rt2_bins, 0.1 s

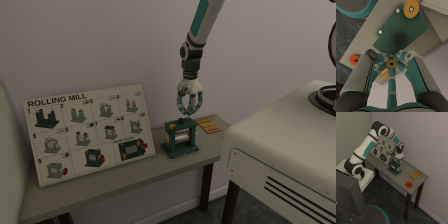R 581 -152 974, 0 1 -100, 91 -42 0, 20, tips 0 -19 146, 17 -6 146, 10 14 146, -10 14 146, -18 -6 146. Base. Camera 45 405 1364, 68 -57 -46, -64 -77 0

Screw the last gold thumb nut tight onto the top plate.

0 128 128 125 127 128 128 247 128 128 128 128 128 128 128 128 128 128 128 128 128 128 128 128 128 128
